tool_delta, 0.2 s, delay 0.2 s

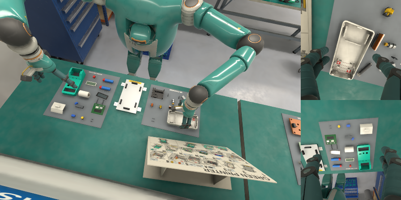R -349 527 342, 0 100 0, -98 0 22, 126, tips 0 -75 146, 12 74 147, -12 74 147. L 218 704 272, -1 100 0, -8 0 100, 96, tips 0 57 145, 12 -56 147, -12 -56 147. Base. Camera 761, 7 89 46, 100 -8 0

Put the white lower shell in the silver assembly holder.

R500500500t500500500i500500500m500500500 L496499500500500429499t500500500i500500500m500500500 B500500500
